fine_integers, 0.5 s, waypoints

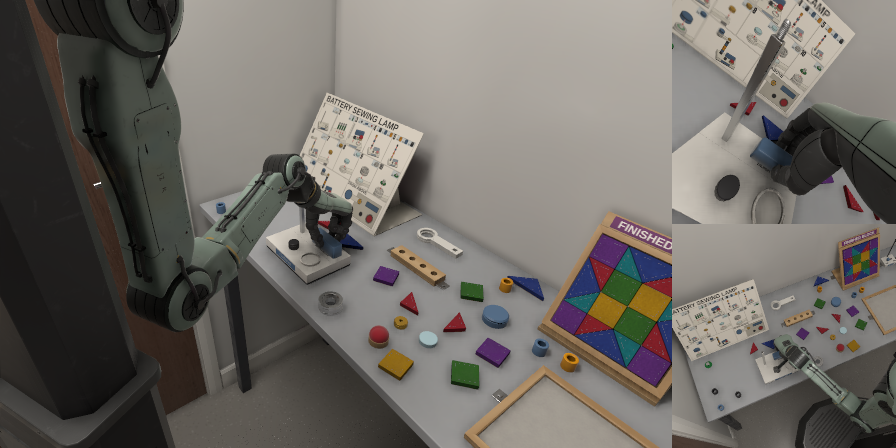R 526 -21 62, 1 -1 -100, 91 -41 1, 21, tips 19 34 148, 31 75 150, 9 75 149, -14 52 67. Base. Camera -281 -465 704, 74 39 -54, 47 -88 2
52633,-2089,6175,26251,17046,103,2123,1927,3448,14766,3061,7490,14964,856,7472,14933,-1375,5157,6749,0,0,0

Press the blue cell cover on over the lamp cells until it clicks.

52579,-2018,6090,26235,17057,111,2319,1932,3361,14766,3053,7610,14970,853,7587,14943,-1374,5166,6752,-7,0,-3
